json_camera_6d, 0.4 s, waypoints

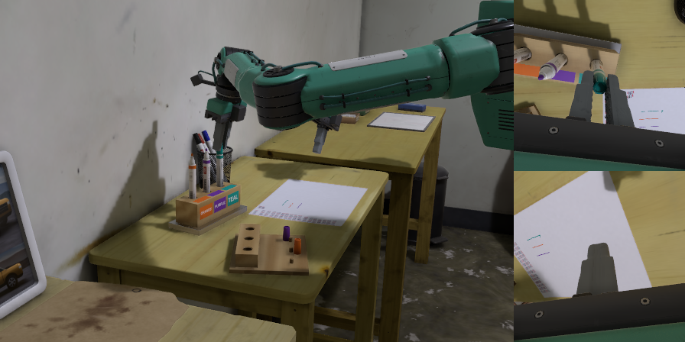R 178 -64 1854, -27 96 -9, 52 22 82, 0. L -91 -66 1565, -19 91 38, 52 -23 82, 14. Camera 550, 2 -96 -28
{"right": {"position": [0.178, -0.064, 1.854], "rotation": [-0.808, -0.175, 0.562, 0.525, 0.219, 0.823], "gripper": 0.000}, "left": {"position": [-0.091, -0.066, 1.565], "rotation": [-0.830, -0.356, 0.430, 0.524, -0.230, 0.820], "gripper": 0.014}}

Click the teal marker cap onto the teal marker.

{"right": {"position": [0.180, -0.065, 1.853], "rotation": [-0.808, -0.177, 0.561, 0.524, 0.220, 0.823], "gripper": 0.000}, "left": {"position": [-0.090, -0.064, 1.565], "rotation": [-0.829, -0.362, 0.426, 0.522, -0.231, 0.821], "gripper": 0.000}}
